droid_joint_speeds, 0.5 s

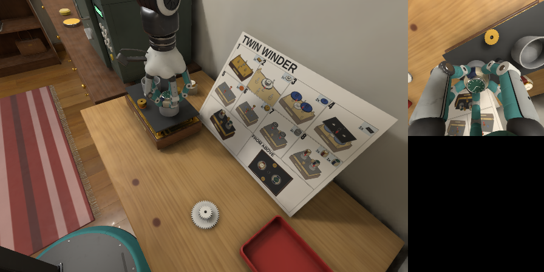R joints -24 47 104 0 29 6, 531 213 131, 0 0 -100, 95 31 0, 46, tips 0 -30 147, 30 -10 147, 19 26 147, -18 25 147, -29 -9 147. Torso joints 861. Camera 396 -240 505, 33 57 -76, 89 -45 5

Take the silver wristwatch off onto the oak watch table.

[0.00, -0.04, 0.01, 0.00, 0.03, 0.00, 0.82, 0.000, 0.020, -0.010, -0.042, 0.013, -0.018, -0.025, -0.035, -0.017, 0.025, -0.035, -0.017, 0.040, 0.012, -0.019, 0.000]
